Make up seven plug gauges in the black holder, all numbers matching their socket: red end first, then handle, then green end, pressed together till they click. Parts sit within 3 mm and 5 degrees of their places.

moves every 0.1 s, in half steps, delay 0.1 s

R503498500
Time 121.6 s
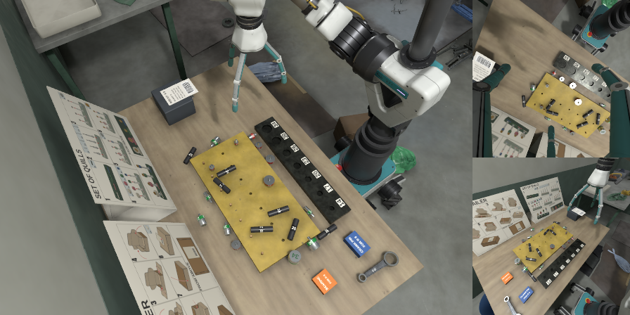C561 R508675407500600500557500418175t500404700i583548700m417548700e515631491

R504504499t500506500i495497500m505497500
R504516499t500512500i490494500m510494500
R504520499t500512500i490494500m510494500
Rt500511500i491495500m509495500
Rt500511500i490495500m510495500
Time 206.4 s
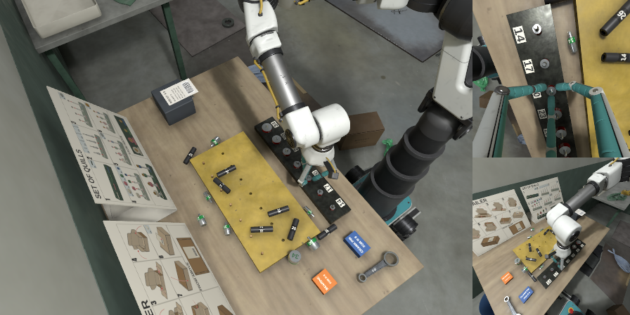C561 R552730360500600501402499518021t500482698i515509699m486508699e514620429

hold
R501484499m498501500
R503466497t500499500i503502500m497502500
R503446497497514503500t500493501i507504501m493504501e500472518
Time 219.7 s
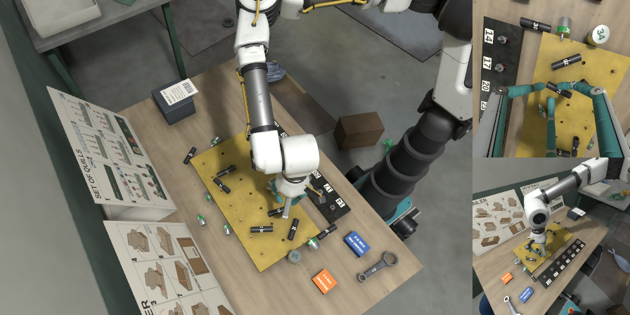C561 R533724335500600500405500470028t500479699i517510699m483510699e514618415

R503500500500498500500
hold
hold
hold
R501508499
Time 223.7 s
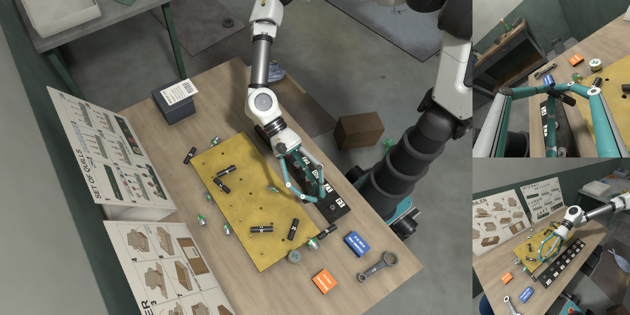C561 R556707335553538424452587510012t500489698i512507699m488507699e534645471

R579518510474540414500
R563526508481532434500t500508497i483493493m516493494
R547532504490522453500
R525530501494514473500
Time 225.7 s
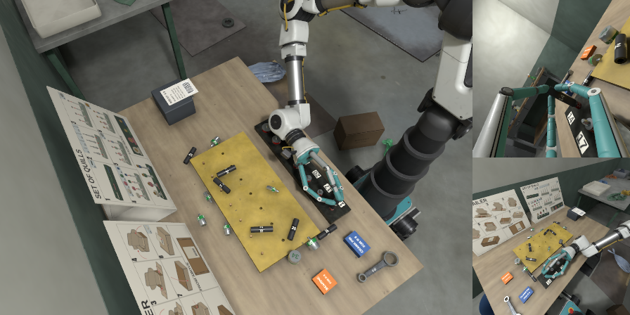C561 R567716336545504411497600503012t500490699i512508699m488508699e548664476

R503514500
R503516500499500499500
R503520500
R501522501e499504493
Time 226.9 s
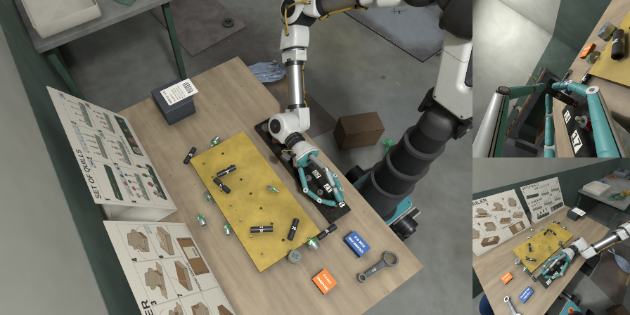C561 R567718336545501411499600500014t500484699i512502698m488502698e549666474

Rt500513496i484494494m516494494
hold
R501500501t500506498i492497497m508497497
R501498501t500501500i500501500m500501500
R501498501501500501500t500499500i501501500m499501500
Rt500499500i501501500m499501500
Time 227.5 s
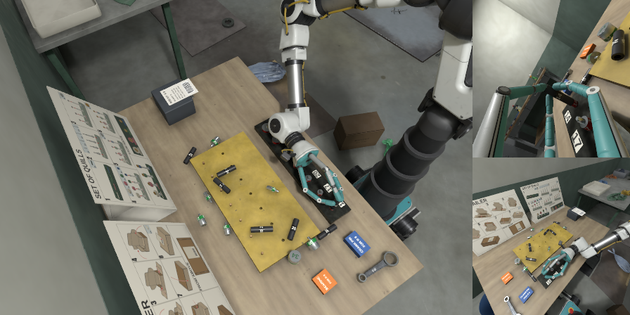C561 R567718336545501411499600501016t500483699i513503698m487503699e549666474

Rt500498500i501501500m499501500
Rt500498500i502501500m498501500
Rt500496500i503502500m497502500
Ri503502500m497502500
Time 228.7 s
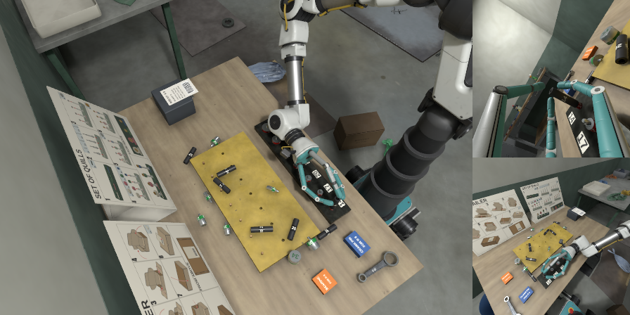C561 R567713337545502411498600501029t500479699i519510700m482510700e548663477

R488414511510500505500t500502500i498499500m502499500
R474388513525500513500t500504499i494497498m506497498
R462372515540500521500t500502500i498499500m502499500
R450372516551500527500t500504499i496498499m505498499
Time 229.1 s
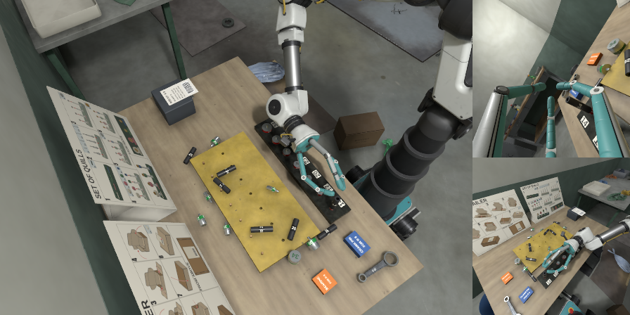C561 R563698339545514412493599512021t500482699i515508698m486508698e544648483

R444388515555500526500t500499501i502501501m498501501e469370522
R437414516557504519500
R432440518561512505500
R428462519567524488500
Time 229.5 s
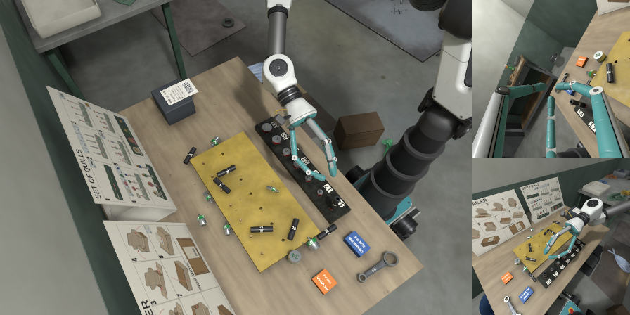C561 R553684342540545420482589541024t500481700i516509699m484509699e539630485

R430478517571538474500
R431492516574552463500
R435506515576564456500
R440520514578574455500
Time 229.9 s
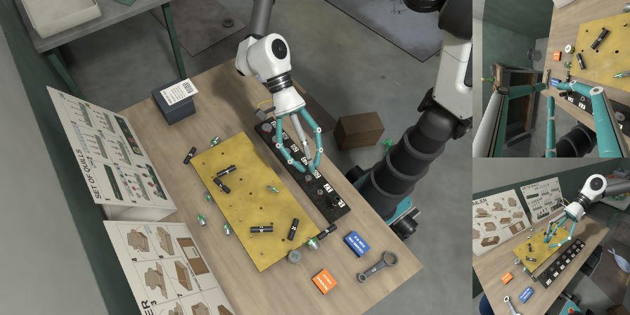C561 R541684346533567434510567573024t500481700i516509699m484509699e534624480

R444532512576582456500
R449542508574590460500
R454550506574596466500
R464558502571600471500e455478422
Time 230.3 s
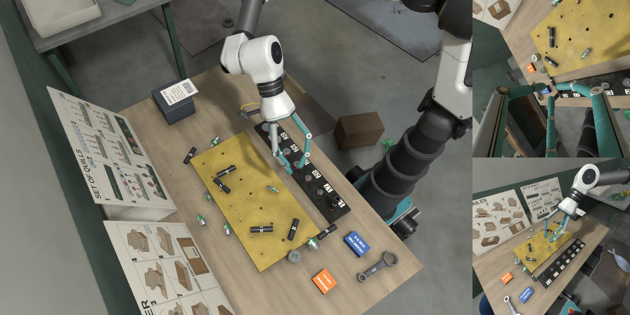C561 R532692349524584452558527577024t500481700i516509699m484509699e528621471

R472562501569604478500
R476566500565608485500
R479570500561610491500
R482574498557614497500
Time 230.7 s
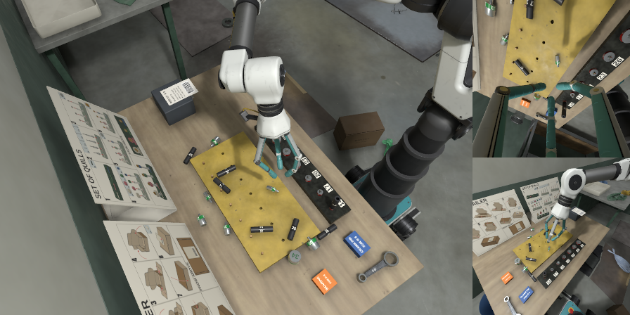C561 R526703351513596474593497535024t500481700i516509699m484509699e520618456

R485578498552616501500
R487582498542608505500
R489582499534594508500e484518423
R493576501521568508500
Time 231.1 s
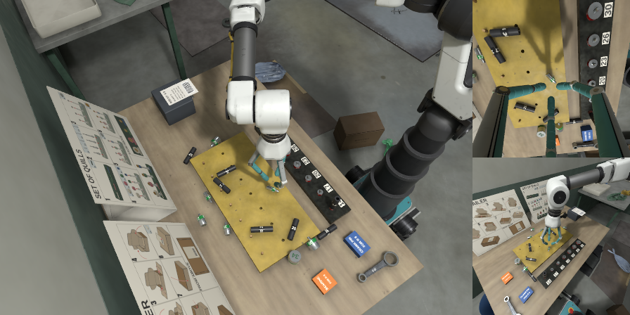C561 R523717352503600495597495476024t500481700i516509699m484509699e516620441

R496560501511542506500
R500538500505520503500
R501520501
hold
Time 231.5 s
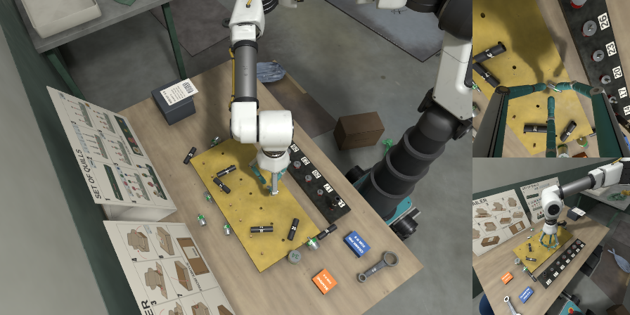C561 R522725352501600500591499458024t500481700i516509699m484509699e515623436

hold
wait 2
R504508499499502501500
R504518499500502503500
R503526500
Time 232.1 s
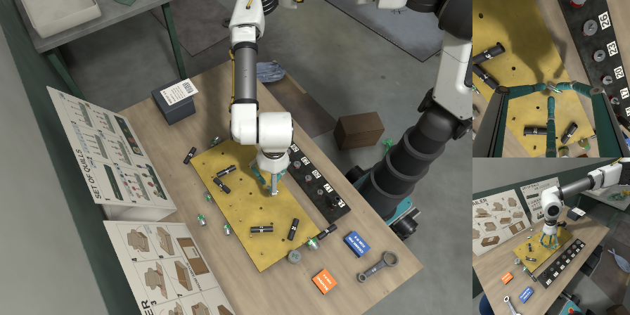C561 R522726352501600500591499458024t500481700i516509699m484509699e516624436

R501526499
R501522499
R504516499
R503510500
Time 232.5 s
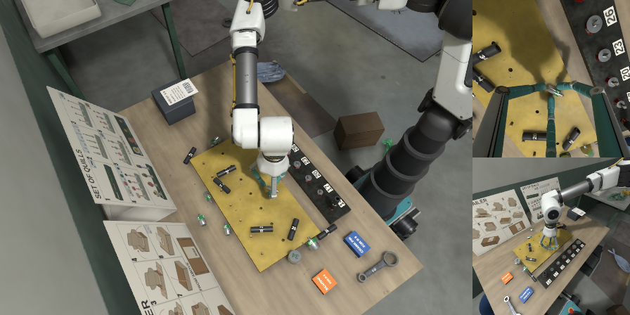C561 R522730352500600500590500457024t500481700i516509699m484509699e516626434

hold
hold
Rt500504500i498499500m502499500
Rt500506500i496498500m504498500
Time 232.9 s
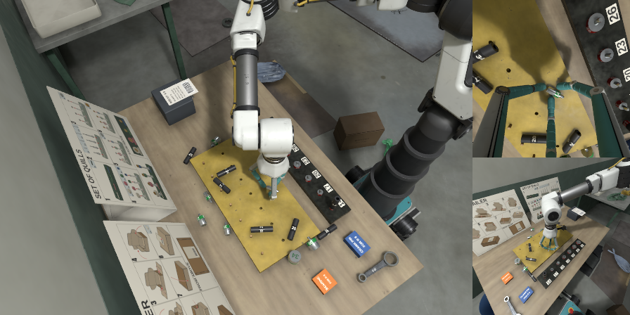C561 R522731352500600500590500457024t500482700i516509699m484509699e516626434

Ri496498500
Rt500506500i496498500m504498500
Rt500506500i496498500m504498500
Rt500501500i495497500m504498500
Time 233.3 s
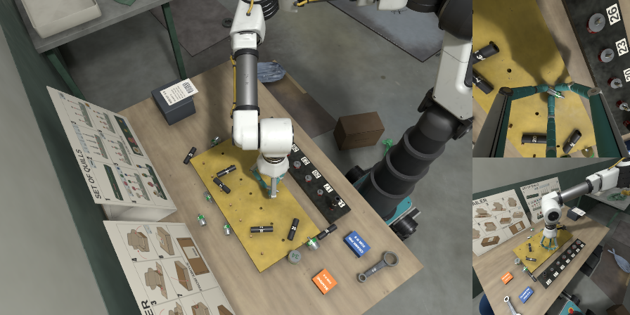C561 R522731352499600500590501457014t500488700i512507700m488507700e516626434

R504500499t500503498i495497498m505497498
Rt500507497i490495496m510495496
Rt500512496i486493494m514493494
Ri487494495
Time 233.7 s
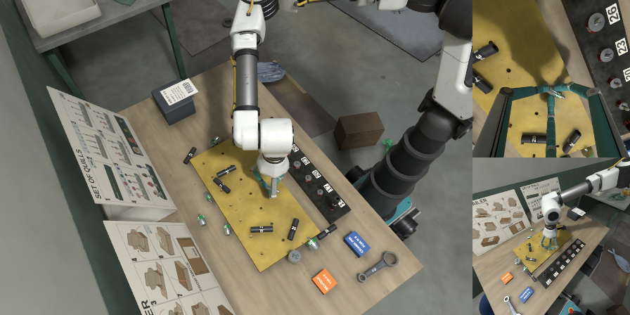C561 R522731352500600500590500457011t500490699i511506699m489506699e516626434

Rt500509497i487494495
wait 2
R503488500m513494495
R503476500499498501500
R504452499496488498500
R507432499492472497500
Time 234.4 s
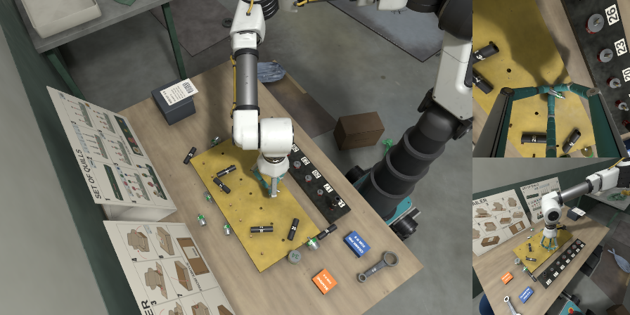C561 R522730352500600500591500458010t500490699i511506699m489506699e516625436

R511416498482442495500
R514410501471414494500e514470579
R517412501461396495500e523480600
R517420504453388499500i486494495e531490609
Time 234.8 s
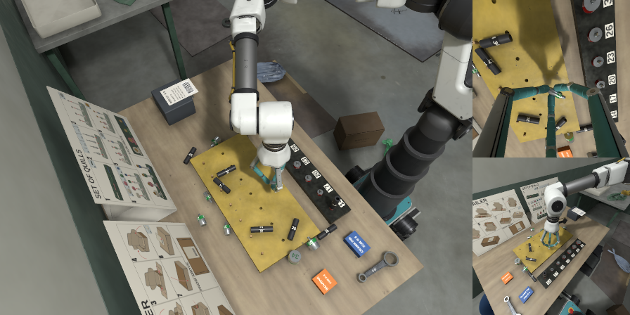C561 R523717351504599490599495489010t500490699i511506699m489506699e517620446

R518426502449390503500e536500610
R520428501443392508500e541504606
R523432498440396514500
R527434497437398519500
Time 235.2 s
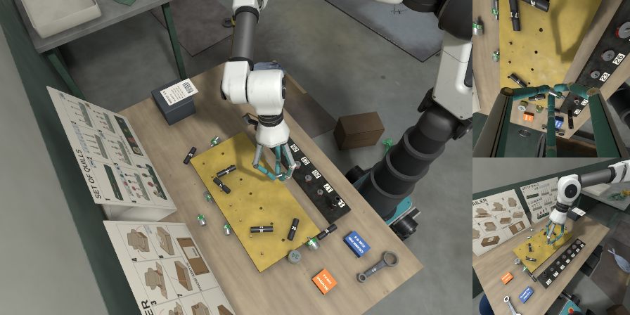C561 R527705350515594468588502548010t500490699i511506699m489506699e523620462

R530438495433402525500
R534442493432408532500
R540450491429412537500i486495494m514495494
R546454491427418541500
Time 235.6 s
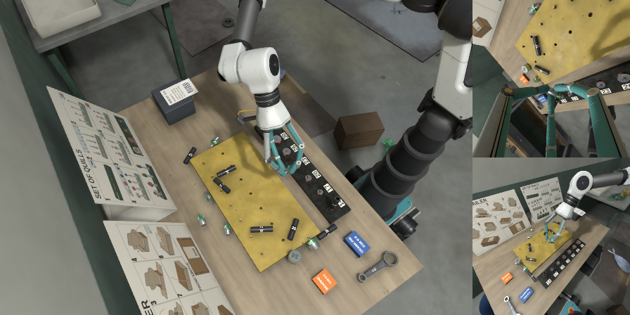C561 R532695348526581448549535579010t500490699i511506699m489506699e530623474

R552462489427424544500
R555470486427432544500
R560480484427442541500
R566488481427452536500
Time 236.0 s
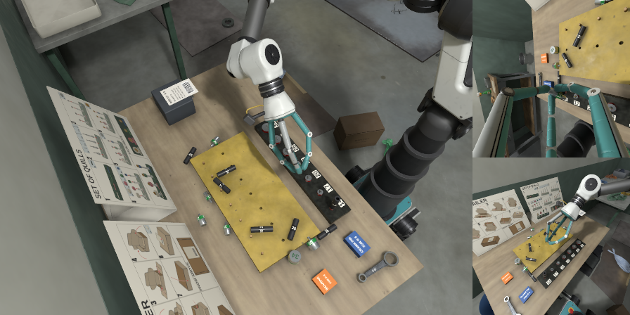C561 R541688345535564431504572569010t500491699i511507699m489507699e536627481

R575500479428468522500
R581514476430482506500
R585536475434492489500t500506498i485494495e533576513
R584556473437500481500e536602498
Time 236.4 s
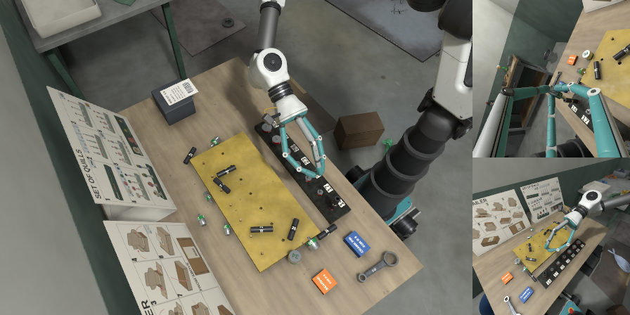C561 R553686341543538418486592536010t500491699i511507699m489507699e540635485

R575578476445502477500e539620487
R564592478453504480500e544626477
R546586486468504485500
R530570492481504493500
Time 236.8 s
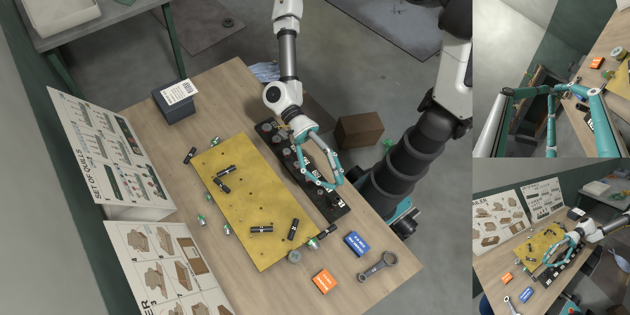C561 R564697337546508412497600507010t500491699i511507699m489507699e546654481

R517542495
R509520498
hold
hold
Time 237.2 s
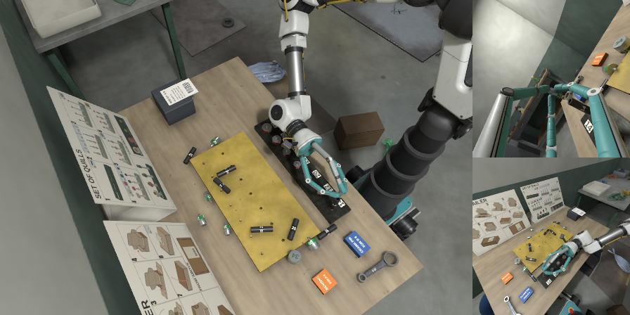C561 R567703336545502411499600501010t500491699i511507699m489507699e548659479

hold
R504500499
R503506500
R503510500
R503514500
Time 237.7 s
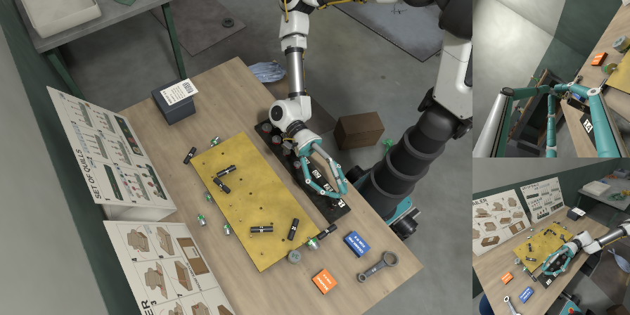C561 R567704336545502411499600502010t500491699i511507699m489507699e548660479

R504514499
R504514499
R504514499t500505498i484495494m515495495
R501514499497500500500
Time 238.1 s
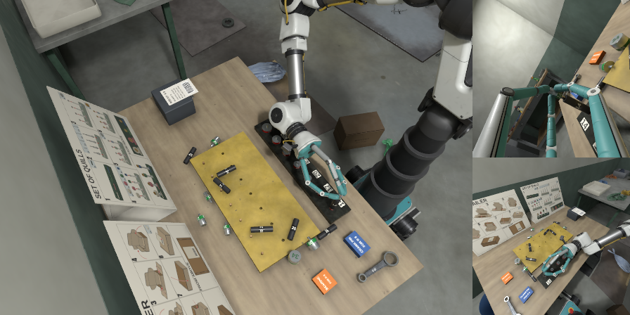C561 R567707336545502411499600501011t500490699i511507699m489507699e549661479

R501516499496500498500
R500518500495500497500
R503518500495500497500
R501520501495500497500
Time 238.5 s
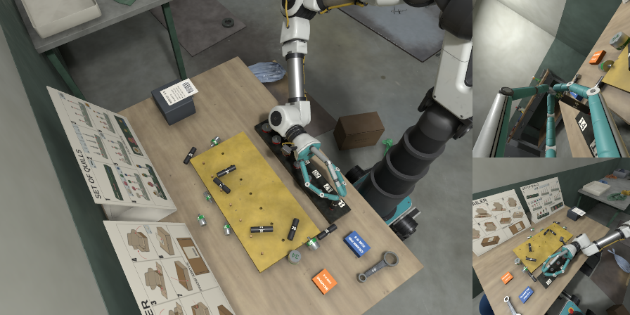C561 R567708336545498411501600498011t500488699i511505698m489505698e550664477

R501522501496500498500
R501524501496500498500
R501526501497500497500
R501528501497502497500i485500495
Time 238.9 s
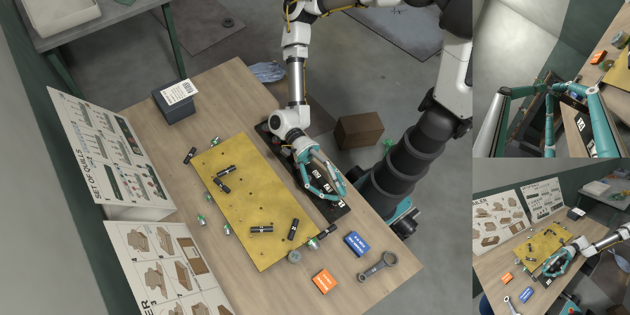C561 R567710336545494411502600494012t500485700i511502698m489502698e551667476

R500526500
R501528501500502500500
R501496499501500501500
R501494501503500500500t500517495i488499496m512499496
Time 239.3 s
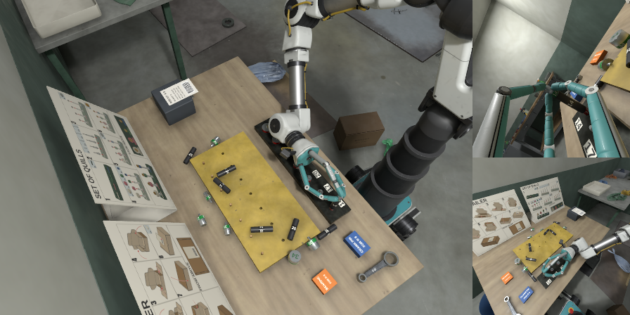C561 R567711336545491411503600492014t500482701i511501698m489500698e552669474

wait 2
Rt500512496i487495495m513495495
hold
Rt500508498i490496497m509496497
R503500500t500503499i497499499m503499499
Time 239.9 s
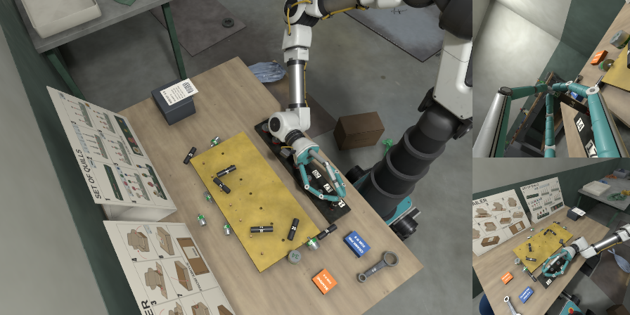C561 R567710336545492411503600493013t500485700i511503698m489502698e552668475

R503498500t500499500i500501500m500501500
Rt500499500i501501500m499501500
Rt500499500i501501500m499501500
Rt500498500i502502500m498502500
Rt500496499i504504500m496504500
Rt500497499i504504500m496504500
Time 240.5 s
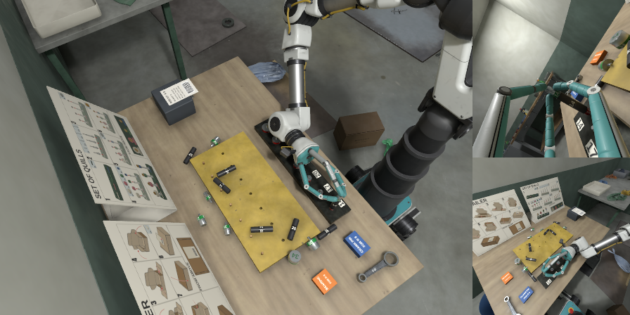C561 R567710336545492411503600493018t500482700i514505698m487504699e552668476

Ri502503501m498504501
Ri500502501m499503501
Rt500501500i500502501
hold
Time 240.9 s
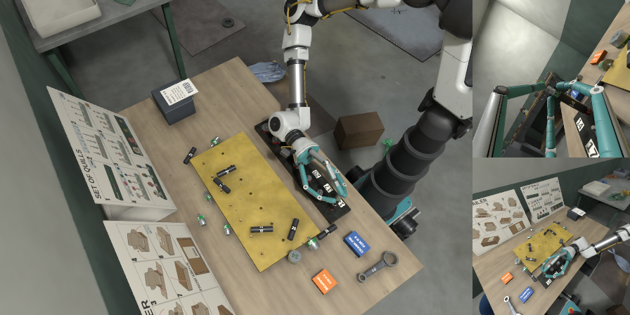C561 R567710336545492411503600493025t500481699i517509700m483509700e552668476

R501490501
R500480503
R500464506
R498452507
R487444509500498506500
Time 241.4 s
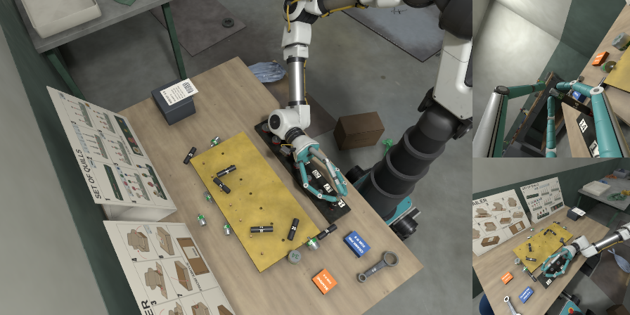C561 R566706337545493411503600493025t500481699i517510700m483509700e551665477

R469442514501498513500
R437456516510492529500
R401478519524486548500
R374500516539480562500
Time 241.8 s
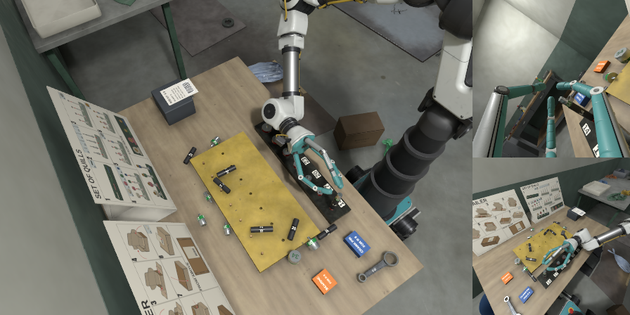C561 R559700339548502412491600497025t500481699i517510700m483509700e546656480

R363514515550480568500
R362520514557478567500e426410459
R362522514562478563500e427420442
R365522511567480560500e426424427
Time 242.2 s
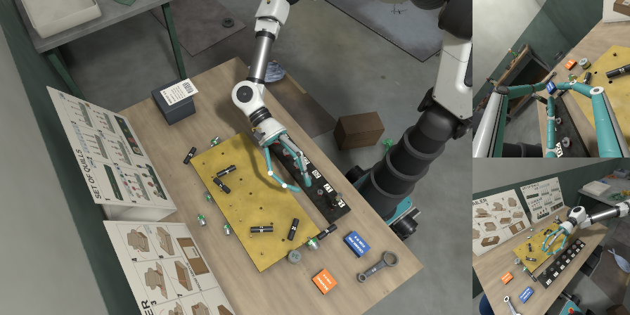C561 R537705343550543425455587521025t500481699i517510700m483509700e535643474

R369522510570484558500e430430415
R378522507573488555500
R385520506573494555500
R392520505575498557500
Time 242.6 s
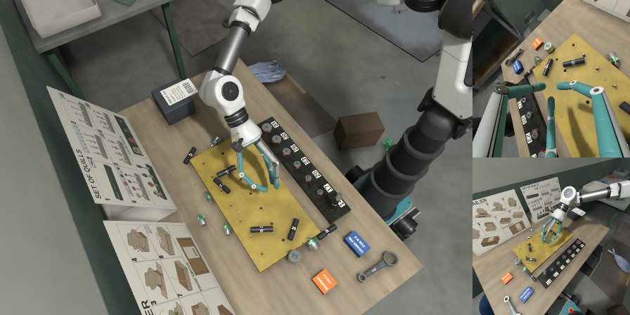C561 R516712346536580452431557544025t500481699i517510700m483509700e524632460

R396522504573504558500
R401526503568508555500
R406532503560514546500
R425538503546514534500
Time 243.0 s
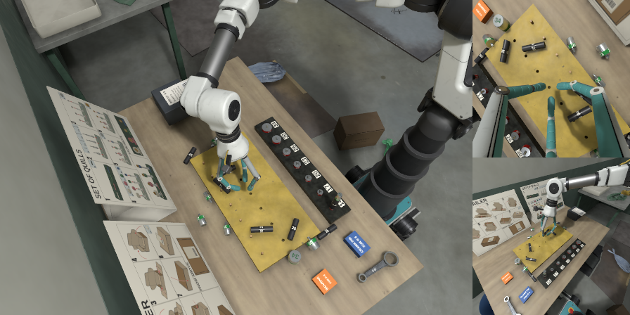C561 R498718349509599486422516561025t500481699i517510700m483509700e517624441

R449542503531512520500
R473534503518508511500
R490520501
hold
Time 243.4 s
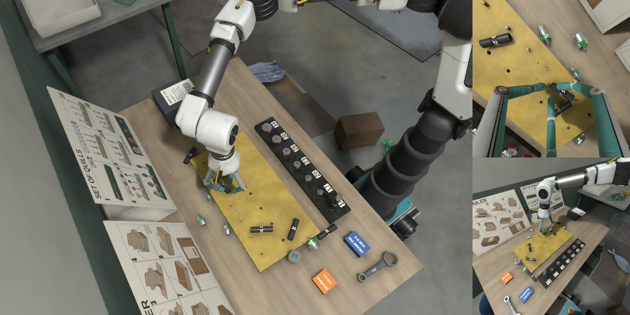C561 R490724350501600499425501566025t500481699i517510700m483509700e515624432

hold
hold
R504500499
R504510499501500501500
R504520499501498501500
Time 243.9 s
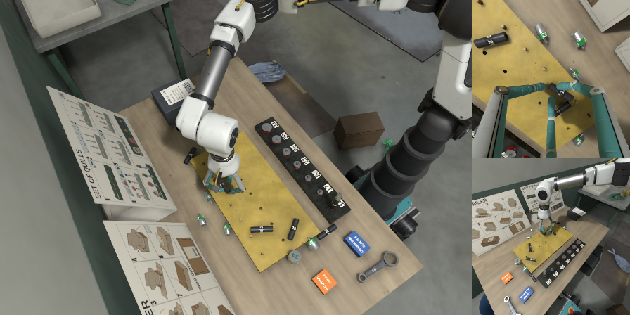C561 R490725350500600500425500566025t500481699i517510700m483509700e515625431

R504528499
R503532500
R503526500e500510492
R503520500
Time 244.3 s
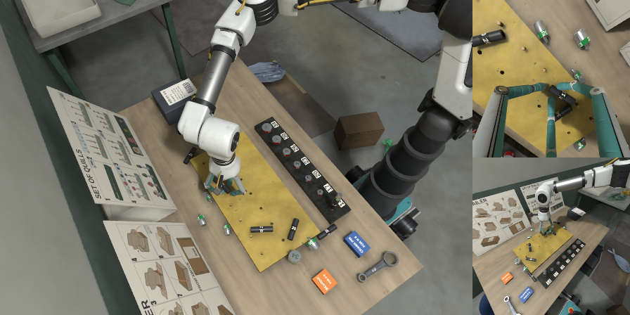C561 R490729350500600500425500566025t500481699i517510700m483509700e515627430

hold
hold
hold
Rt500502500i498499500m503499500
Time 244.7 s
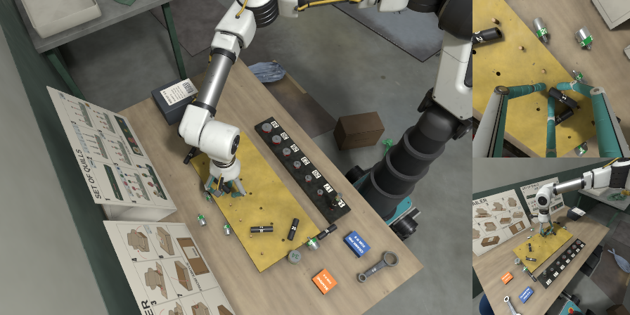C561 R490731350500600500425499566025t500481699i517510699m483509700e515627429

Rt500505500i496497500m504498500
hold
Rt500505500i496498500m504497500
Rt500505500i496498500m504497500
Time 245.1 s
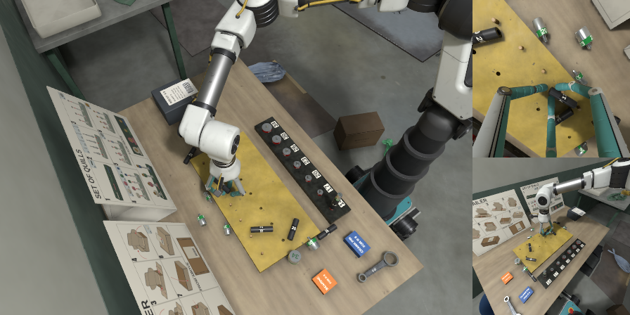C561 R490731350499600500425499566017t500486699i514508700m486508700e515627429

Rt500505500i495498500m501500500
Rt500505500i499500500
Rt500505500i500500499
Rt500505500
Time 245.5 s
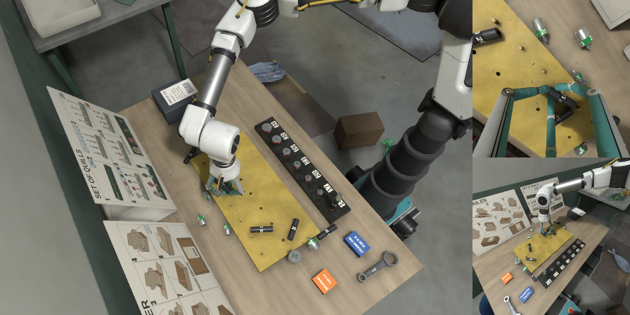C561 R490731350499600500425499566013t500492700i513508700m486508700e515627429

Rt500502499i494496498m505497498
Rt500505497i487493496m511493496
Rt500507496i484491494m515491494
Rt500508497i485494495
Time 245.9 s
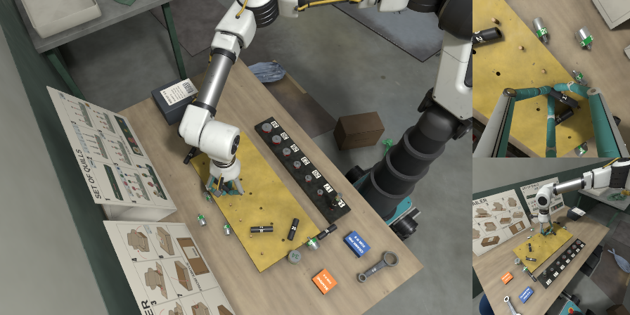C561 R490731350500600500425499566008t500495698i512505699m488506699e515627429

Rm514494495
hold
Ri486495495
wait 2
R506498497i485496495
R510498493
R515498489
R518498487
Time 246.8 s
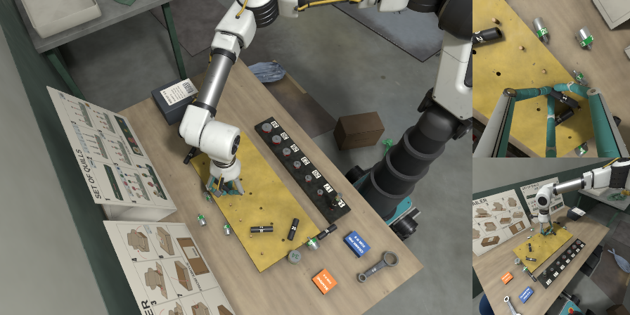C561 R491731350500600500425499566008t500495698i511506699m488506699e515627429

R516498488
R512498492
hold
Rt500506498m515495496
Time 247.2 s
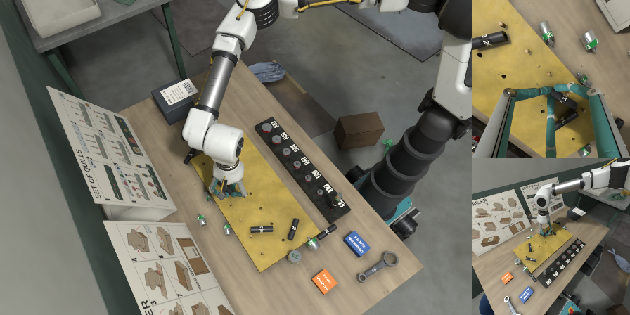C561 R493731348500600500425499566008t500495698i511507699m488506699e515627428

R503498497
hold
hold
hold
